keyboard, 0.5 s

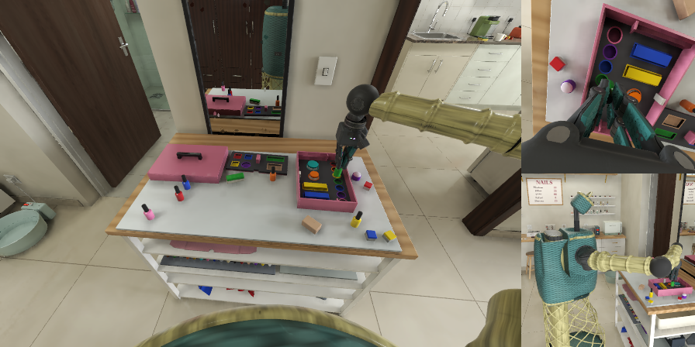R 296 483 587, 0 100 -1, -99 0 10, 9. Base. Head -7 43. Camera 617, 0 68 73, 100 0 0

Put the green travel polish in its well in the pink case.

> d14 f24 w5 x2
